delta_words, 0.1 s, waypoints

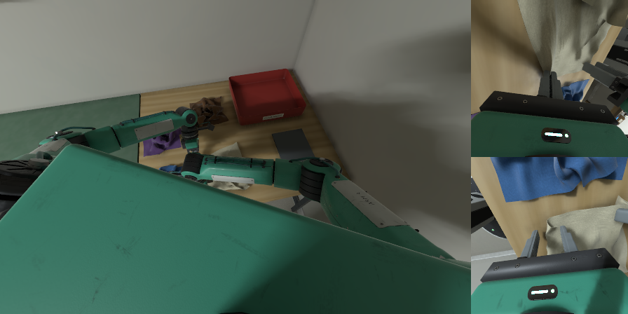R -131 749 251, 1 100 0, -20 0 98, 42. L -172 751 377, 11 86 -49, 18 -50 -84, 2. Base. Head 18 62. Camera 779, 0 88 47, 100 0 0

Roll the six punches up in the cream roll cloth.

R down 6 away 1 tipaway 0 L right 0 tipaway 0 open 2 E499500
